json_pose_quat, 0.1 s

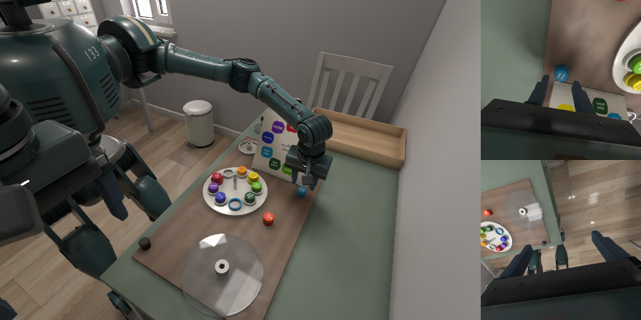R 438 -221 338, 0 0 -100, 0 -100 0, 110. L 572 277 65, -1 20 -98, -100 -3 1, 43. Base. Camera 653 -244 566, -38 67 -64, 87 49 0
{"right": {"position": [0.438, -0.221, 0.338], "rotation": [0.000, -1.000, 0.000, 0.000], "gripper": 0.110}, "left": {"position": [0.572, 0.277, 0.065], "rotation": [0.068, -0.712, 0.695, 0.074], "gripper": 0.043}, "base": [0.000, 0.000, 0.000]}

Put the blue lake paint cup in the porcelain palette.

{"left": {"position": [0.574, 0.277, 0.063], "rotation": [0.078, -0.700, 0.706, 0.076]}}
